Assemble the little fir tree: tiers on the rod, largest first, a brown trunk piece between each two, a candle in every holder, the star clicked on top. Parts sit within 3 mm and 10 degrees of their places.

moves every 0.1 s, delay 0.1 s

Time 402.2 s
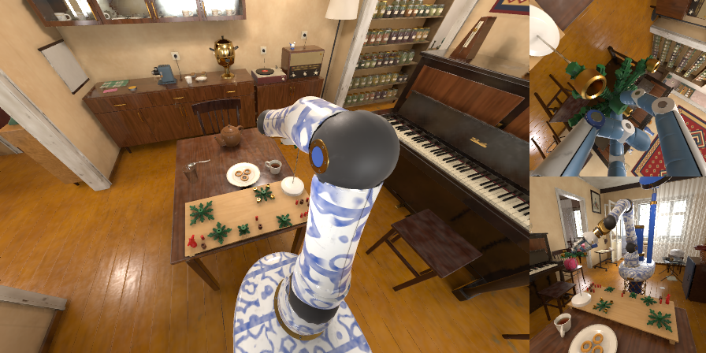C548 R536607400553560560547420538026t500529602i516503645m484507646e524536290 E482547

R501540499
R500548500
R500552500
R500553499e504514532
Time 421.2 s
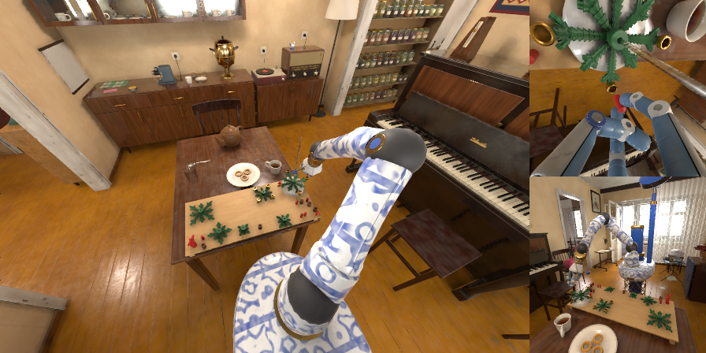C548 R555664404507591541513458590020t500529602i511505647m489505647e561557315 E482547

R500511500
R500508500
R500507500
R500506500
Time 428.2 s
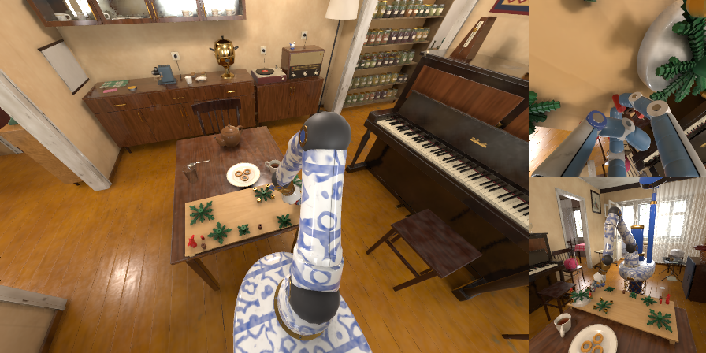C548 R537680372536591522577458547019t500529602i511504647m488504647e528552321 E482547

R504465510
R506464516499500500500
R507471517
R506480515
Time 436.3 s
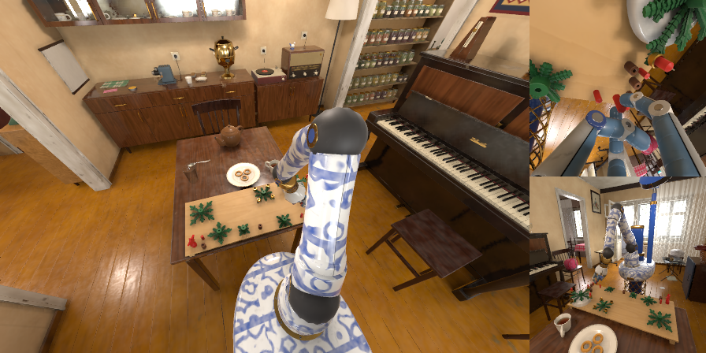C548 R540669365541590510588457523019t500529603i511505647m489503646e529546313 E482547

R478488548500507500500
R482490551500507501500
R488491553501506501500e499526530
R494491554501506500500e499530530
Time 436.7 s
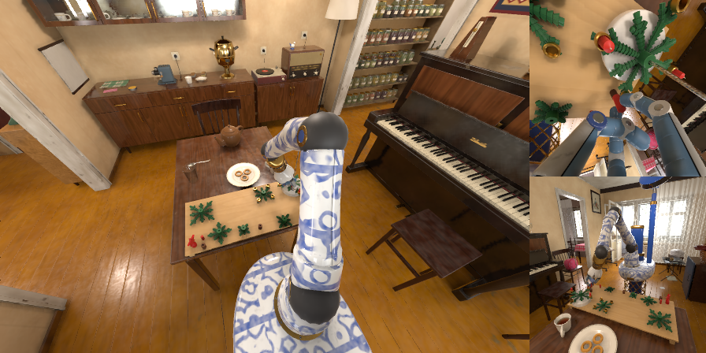C548 R530663385542591505590458514019t500529603i511505647m489503646e527554324 E482547

R500493554501506499500e497534530
R502495552501505499500
R503497545502504500500
R503500535502503500500
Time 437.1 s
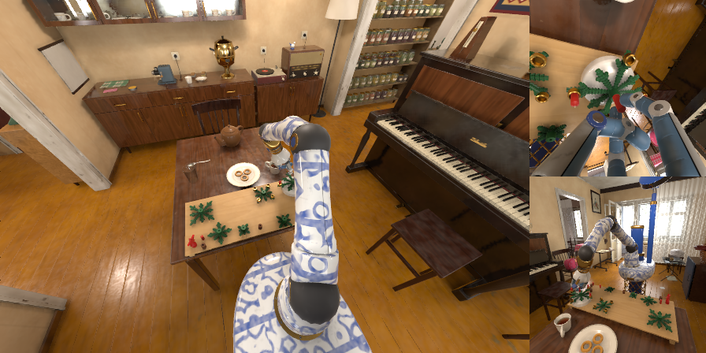C548 R529660408542591501591458506019t500529603i511505647m489503646e525569337 E482547

R503504522
R502506512501500499500
R501504505
hold
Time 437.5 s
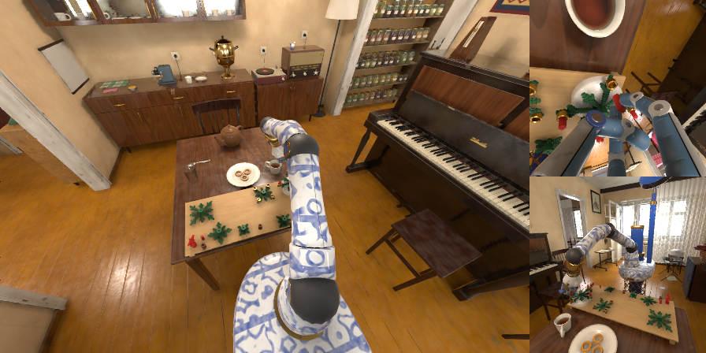C548 R530661418542591500591458503019t500529603i511505647m489503646e523579344 E482547

hold
hold
R501504500
R501509500
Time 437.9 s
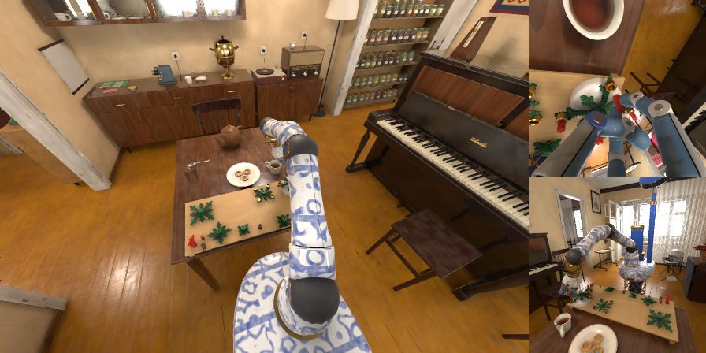C548 R530662419542591501591458503019t500529603i511505647m489503646e523579344 E482547

R501512500
R500512500
R500510500
R500509500
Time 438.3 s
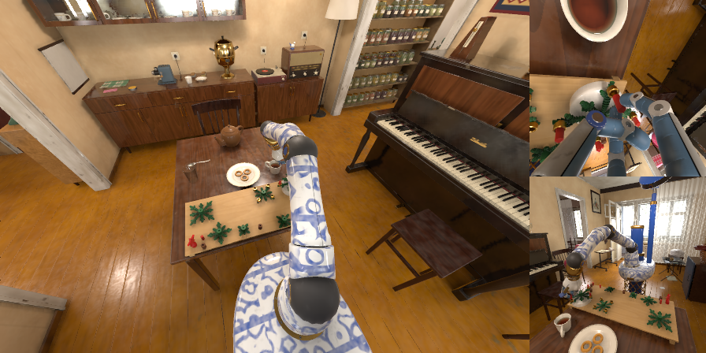C548 R530666419542591501591458503019t500529603i511505647m489503646e523581345 E482547

R500507500
R500506500
hold
hold
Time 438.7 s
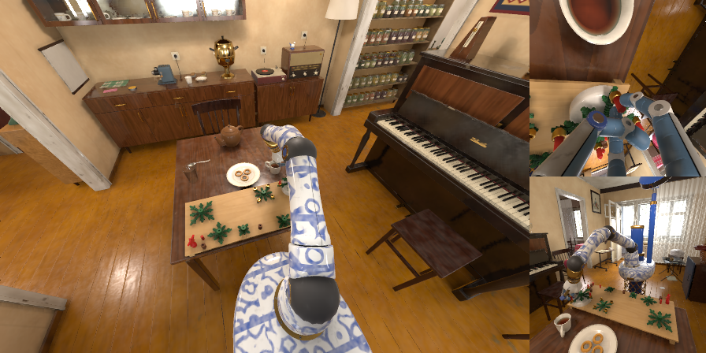C548 R530670419542591501591458503019t500529603i511505647m489503646e523583345 E482547

hold
Rt500499498i508505499m492505499
Rt500499499
Ri508504499m492504499
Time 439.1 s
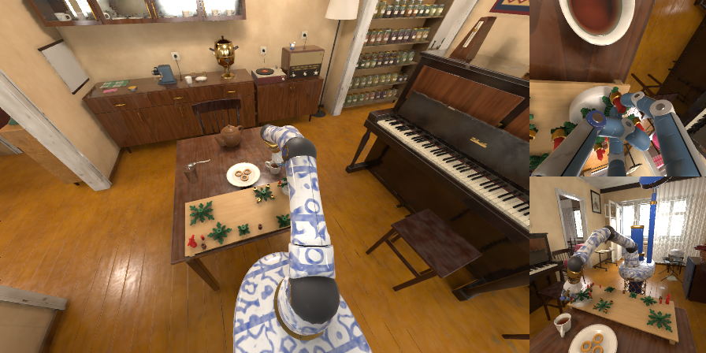C548 R530670419542591501591458503023t500528602i514507646m486505645e523583345 E482547

Rt500500501i509505500m490506500
Ri505503501m495505501
Ri502502501m498504502
hold
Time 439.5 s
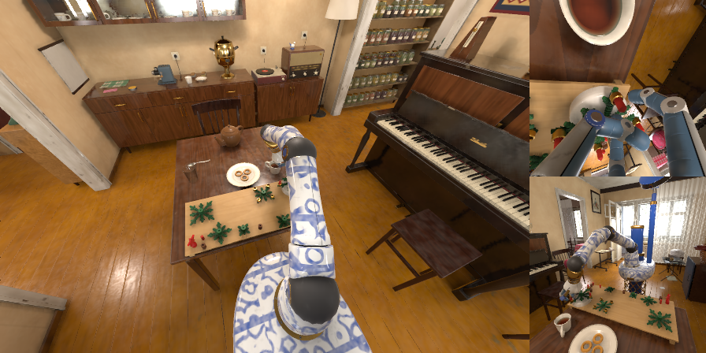C548 R530670419542591501591458503037t500528602i523512646m477511645e523583345 E482547

hold
Ri499500500m501500500
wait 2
R500495500
R500490498
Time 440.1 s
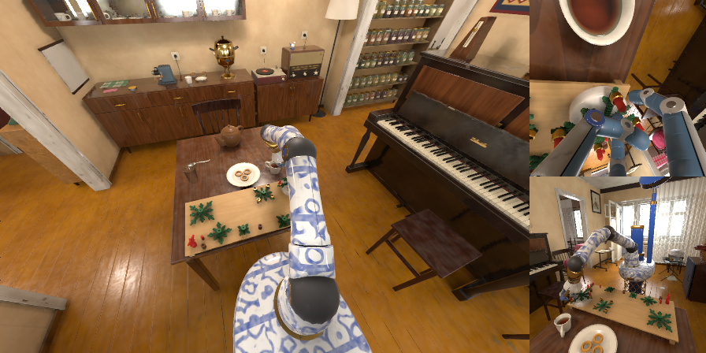C548 R530670419542591501591458503036t500528602i522512646m478512647e523583345 E482547

R498485492500501500500
R497482484500502501500
R494485472500504503500e508471484
R492490461500506504500e510467479
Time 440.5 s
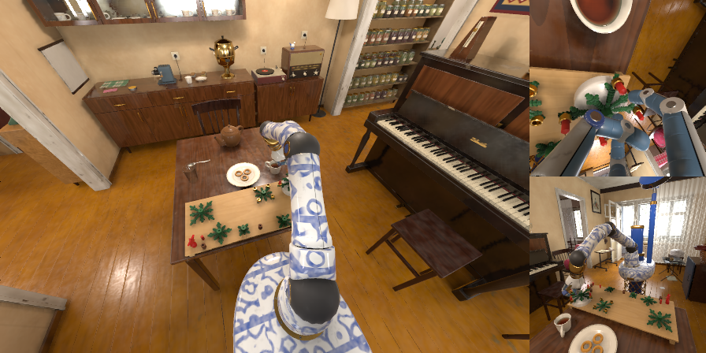C548 R529663414541591501591459501036t500528602i522512646m478512647e523577342 E482547

R490495453500508505500e508466476
R490498449500510506500e507468475
R494501447499511506500
R501503447499512507500
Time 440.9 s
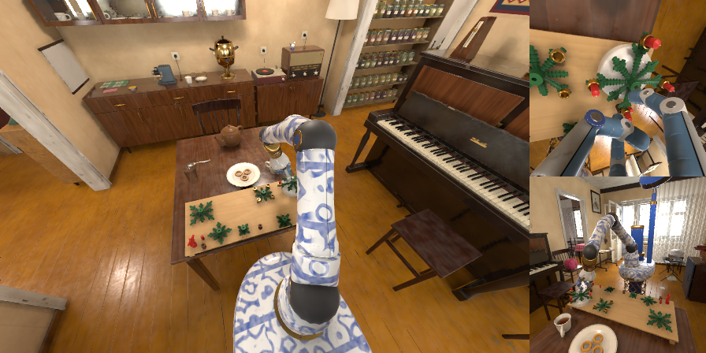C548 R525662394534594497593466489036t500528602i521512646m478512647e527562332 E482547

R511504450500512507500
R523506454501512507500
R535508462500511507500
R542509472500510506500e525490482
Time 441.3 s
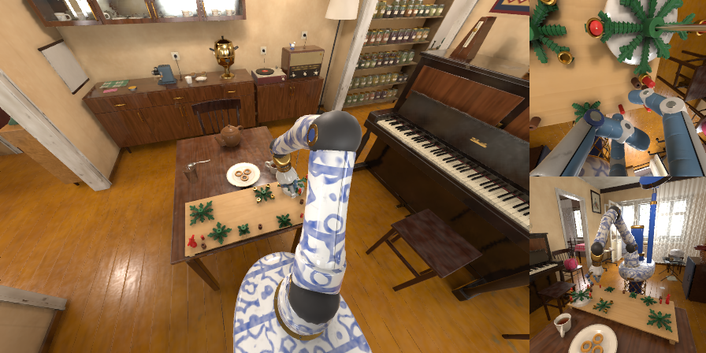C548 R531664373525597494593475473036t500528602i521512646m478512647e531551319 E482547

R544510482501509505500
R540512491501507504500
R530513504500504502500
R520513513500502501500
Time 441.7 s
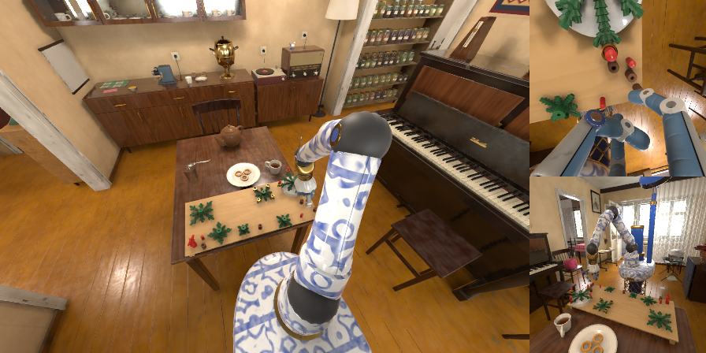C548 R548669367517598493591482462036t500528602i521512646m478512647e541548314 E482547

R510510515
R504506511
R501503506
hold
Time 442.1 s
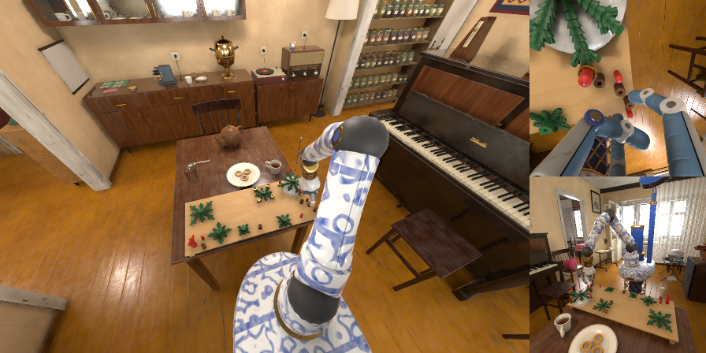C548 R552673372516598493590482461036t500528602i521512646m478512647e544553319 E482547

hold
R500499500
R500500500
R500504500500501500500
R500510500
R500516501
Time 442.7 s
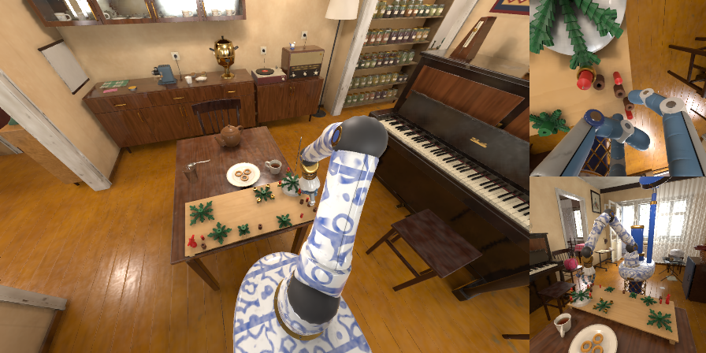C548 R552673372516598493590482461036t500528602i521512646m478512647e544553320 E482547

R500519501
R501516500
R500511500
Re504503502
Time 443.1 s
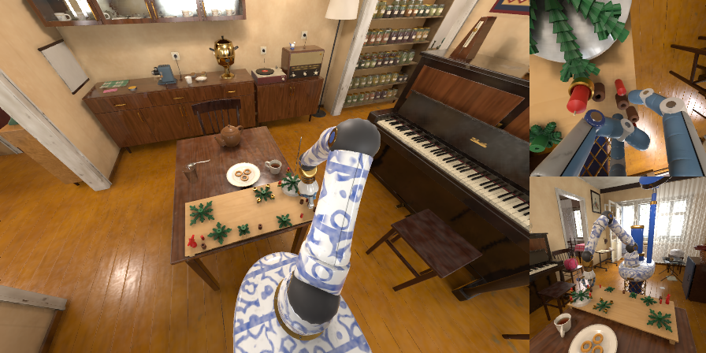C548 R552681372516598492590482460036t500528602i521512646m478512647e544557324 E482547

R500501500
hold
hold
Ri492495500m508495500
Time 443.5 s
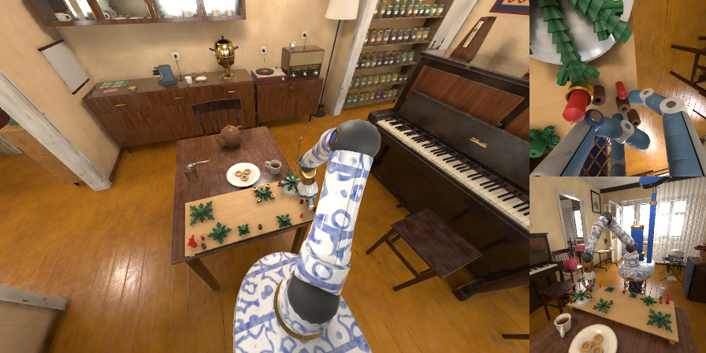C548 R552682372516598493590482460036t500528602i521512646m478512647e545558325 E482547

hold
Ri493496500m507496500
hold
Ri496498499m505498499
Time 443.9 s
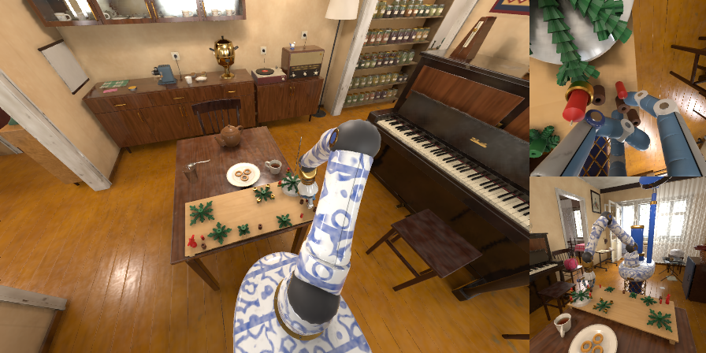C548 R552682372516598493590482460027t500528602i516509647m484508647e545558324 E482547

Ri494498499m507498499
Ri492497498m509498498
Ri491498498m510498497
Ri490498496m510499495
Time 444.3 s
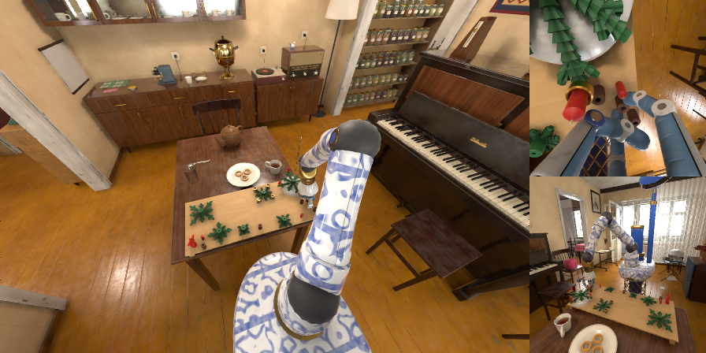C548 R552682372516598493590482460025t500528602i515508648m485507648e545558324 E482547

Ri489498495m511499494
hold
hold
R500495500
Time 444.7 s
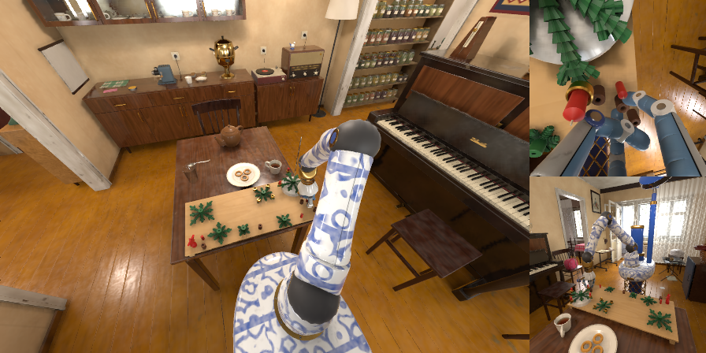C548 R552682372516598493590482460024t500528602i515507647m486507646e545558324 E482547

R500488500
R501477503500499500500
R503466507500497500500
R505457514500494500500
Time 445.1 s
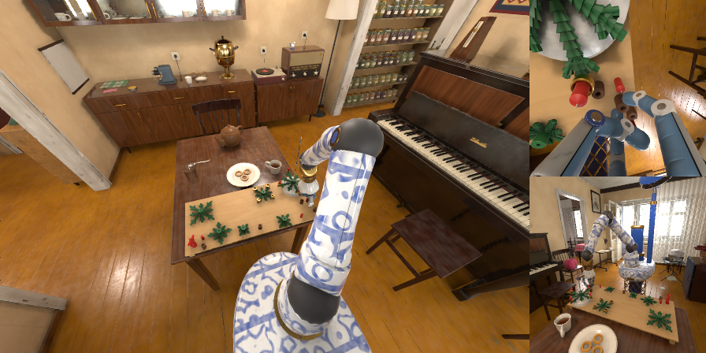C548 R552677373516598493590482461024t500528602i515507647m487506646e545555322 E482547

R508453520499491500500
R509451524499489500500
R510451526499488500500e505497493
R510451526500487500500e506500497
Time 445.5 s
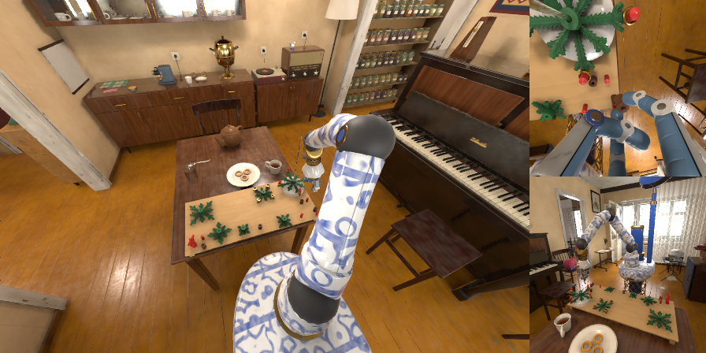C548 R555657381517598495594482472024t500528602i515508647m487506646e545551316 E482547

R511452527500486500500e504502500
R509451527500486499500e502503504
R507451526500486499500
R502450525500485500500
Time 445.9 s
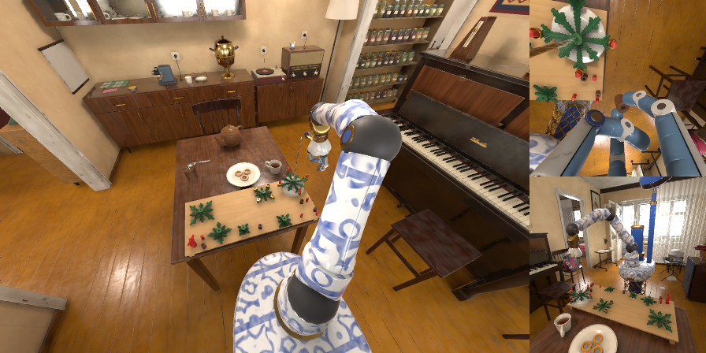C548 R559636392518598498598482492024t500528602i515508648m487506646e546551315 E482547

R496450522500485500500
R486451517500486499500
R477452512500487499500
R467458505500487499500
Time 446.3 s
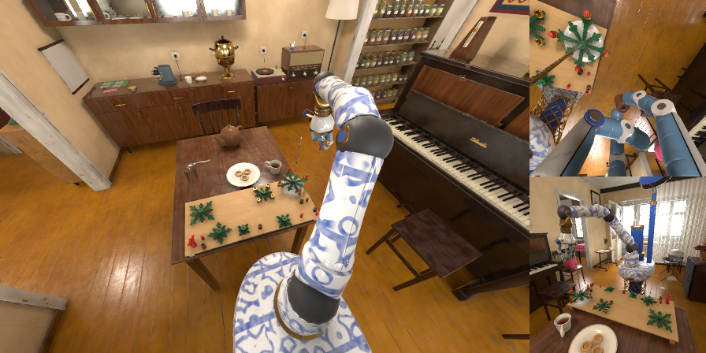C548 R558614401518598502598482513024t500528602i515508648m487506646e545553318 E482547

R460465498499488499500
R460473493499491499500
R465481493500493500500e490495496
R476488495
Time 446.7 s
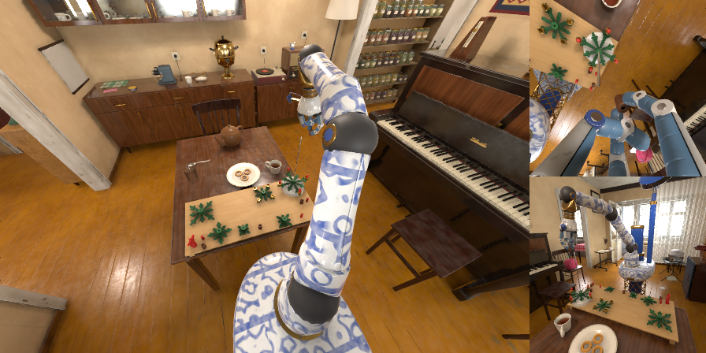C548 R543599402519598505594481529024t500528602i515508648m487506646e538551318 E482547

R486492497500498500500
R493496498
R497499499
hold
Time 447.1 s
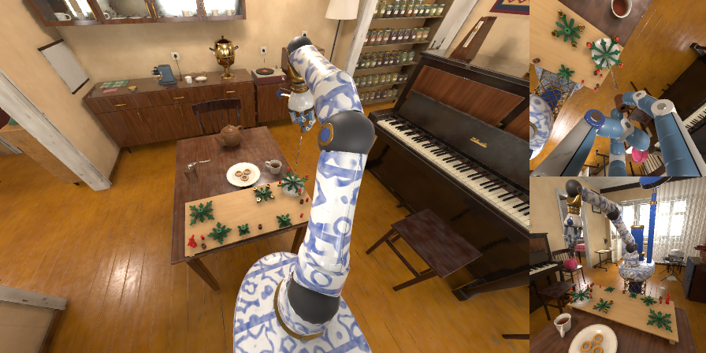C548 R535595400519598506592480533024t500528602i515508648m487506646e536550317 E482547

hold
R500505500
R501510500499499501500
R501512500
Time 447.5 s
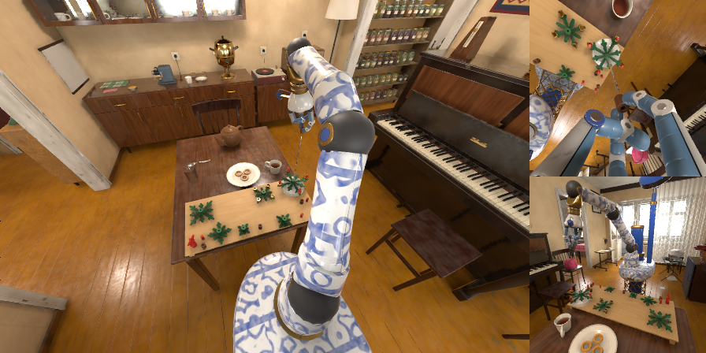C548 R535596400518598506592481533024t500528602i515508648m487506646e536550317 E482547

R500512501
R500511500
R500510500
R500513500
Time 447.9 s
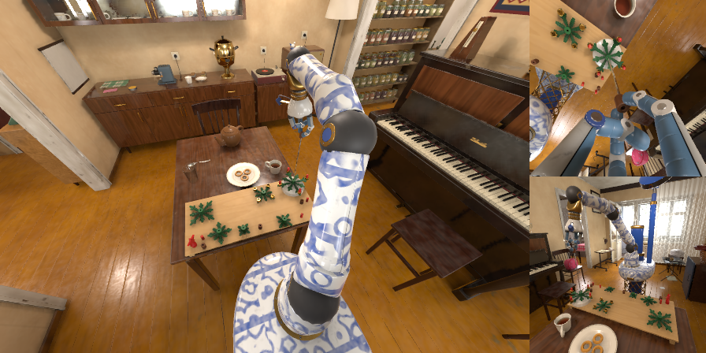C548 R535601400518598505592482534024t500528602i515508648m487506646e536550317 E482547

R500517500501500499500
R500514499503500493500
R499509499505500488500
R497506499506500484500
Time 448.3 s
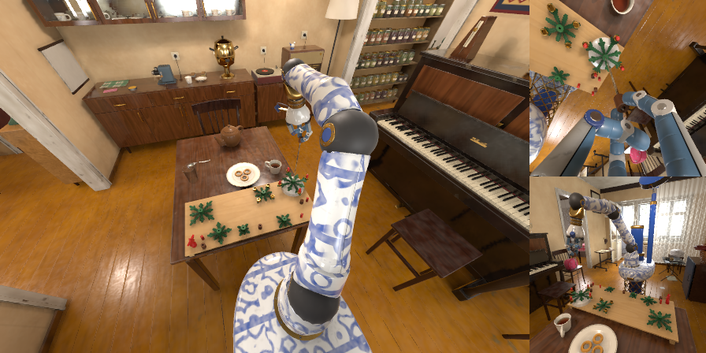C548 R535607400524597508591475533024t500528602i515508647m487506646e536548316 E482547

R497506499507500482500
R498507499507500482500
R498508499507500482500
R498512499506500483500
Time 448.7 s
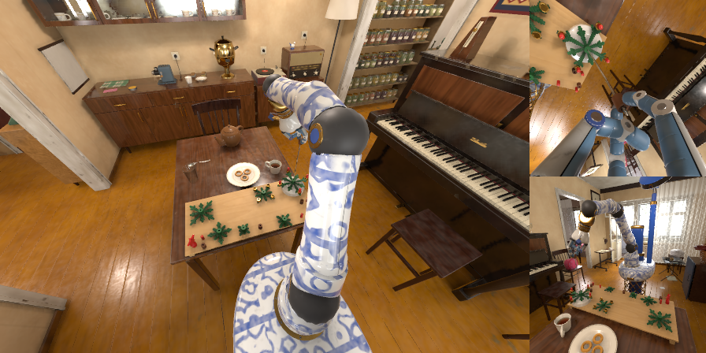C548 R535610400548586517581450529023t500528602i515508647m487506646e529546313 E482547

R499519499505500485500e492502505
R499534500503500491500
R500548500
R500554500
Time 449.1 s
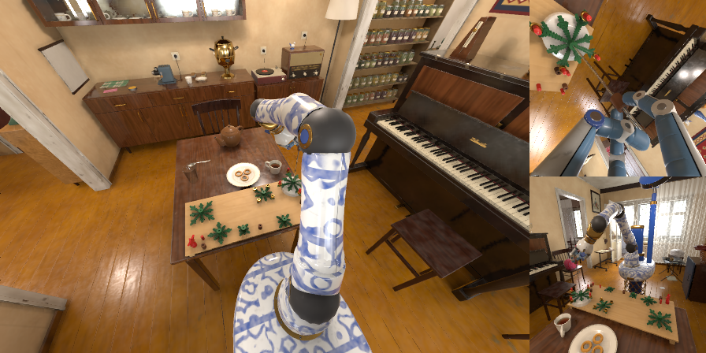C548 R535622400562576521571434526023t500528602i515508647m487506646e525547315 E482547

R500555500
R500556499e500517521
R499555499e500519522
R500552500e499520521
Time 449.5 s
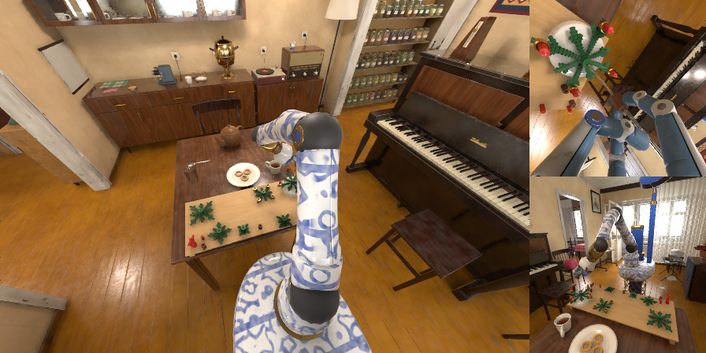C548 R535646400562575521571434526023t500528602i515508647m487506646e525553323 E482547

R500547500e497520519
R500537499e497516515
R499527499e498512511
R500516500
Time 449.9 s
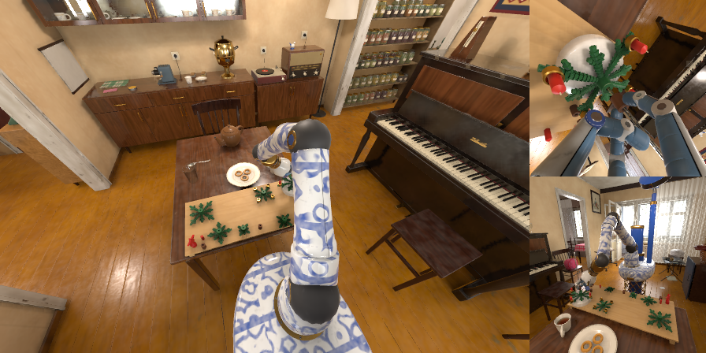C548 R535664400562575521571434526023t500528602i515508647m487506645e523562331 E482547

R500509500
hold
R500501500
hold
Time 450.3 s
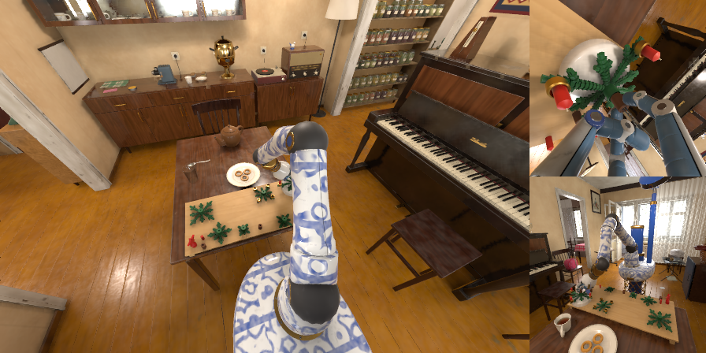C548 R535667400562576522571435526023t500528602i515508647m487506645e523564334 E482547

hold
Ri507504500m491505500
Ri509505499m492505498
Rm492505498
Ri507504500m490506500
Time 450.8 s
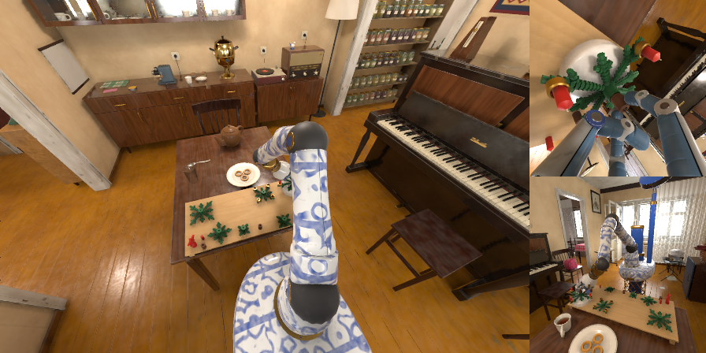C548 R535668400562576522571435526030t500528602i519510647m482509645e523564334 E482547

Ri502502500m495504502
Rm498502502
Ri499500500m501500502
Rm502499501
hold
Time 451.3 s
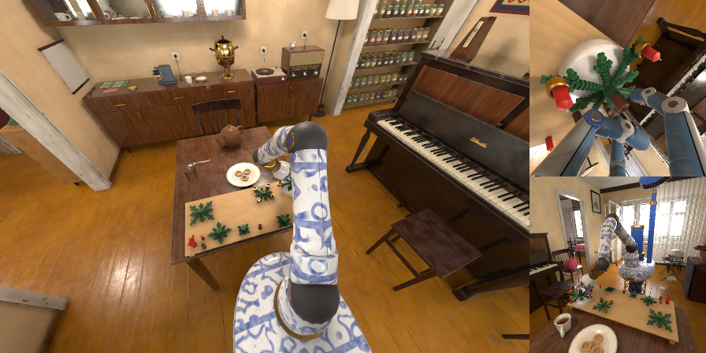C548 R535667400562576522571435526040t500528602i524514647m476514646e523564334 E482547

Rm501500500
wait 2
R496498498
R490496496
R480493492500499500500
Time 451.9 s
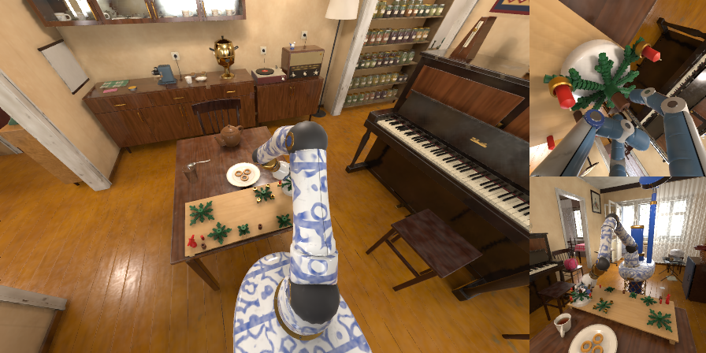C548 R534667399562576522571435526039t500528602i523513647m477513646e523564333 E482547

R471492489500498500500
R462493485500495500500
R454494482500491500500e484493492
R450497480500489500500
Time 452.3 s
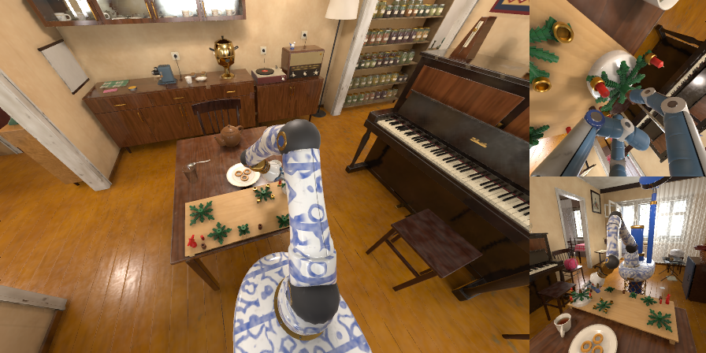C548 R520664394560576526569434530038t500528602i523513647m477513646e518561331 E482547

R450499480500488500500
R451500481499487500500
R451501480499486500500
R450502480500485501500e483500494
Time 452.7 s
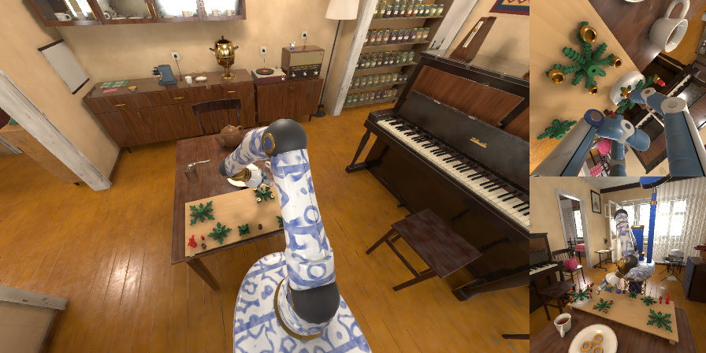C548 R498664386555576536562434543039t500528602i523513647m477513646e509559327 E482547

R450503480500484501500e484501495
R451502480499484500500e482501495
R451502480499484500500e481502494
R450503480500484501500e481503494
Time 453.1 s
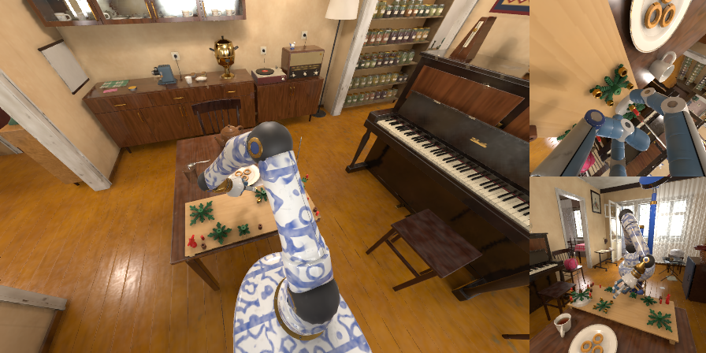C548 R476665378545576548551435556038t500528602i523513647m477513646e501559325 E482547

R451503480500484501500e481504494
R451502481500484500500e481505495
R450502481500484500500e480507495
R450503481500485501500e479508495
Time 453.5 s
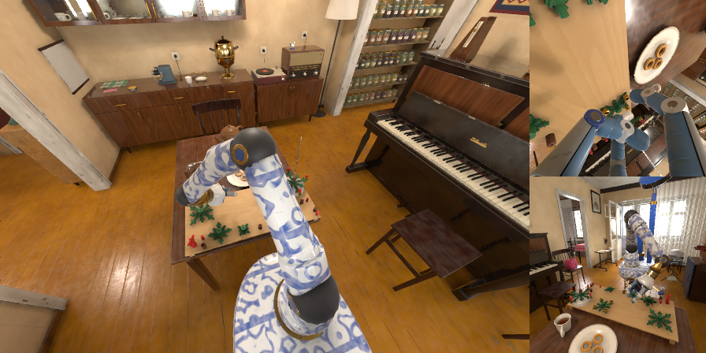C548 R455666370532576557536435567038t500528602i523513647m477513646e493561322 E482547

R451503481500486501500e479510495
R453505482500488500500e478513496
R455507483500489500500
R462509486500491501500
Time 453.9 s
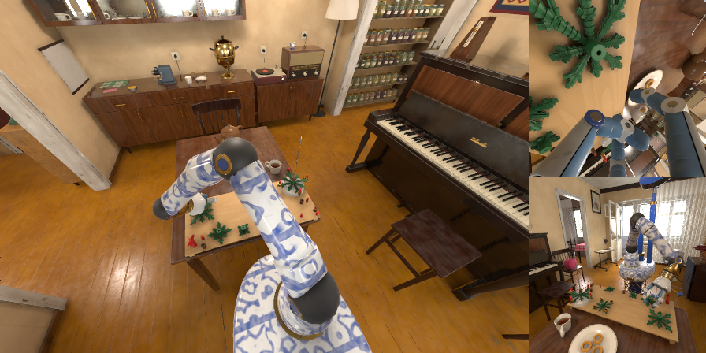C548 R433667363521576562522435573038t500528602i523513647m477513646e483566320 E482547

R472511489500494501500
R485512494500497501500
R495511498
hold
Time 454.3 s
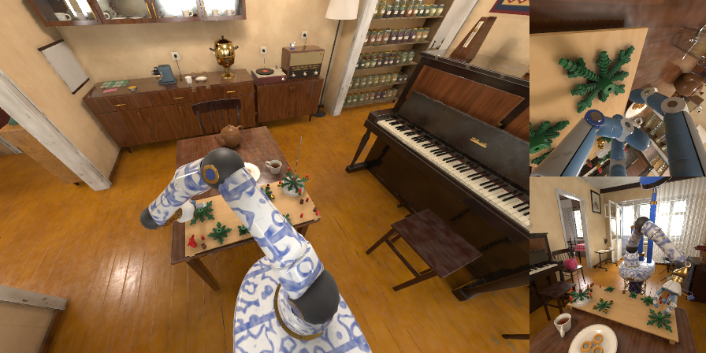C548 R423672359516576563518435574038t500528602i523513647m477513646e475572319 E482547

hold
R500500500
hold
R501501500
R501505500
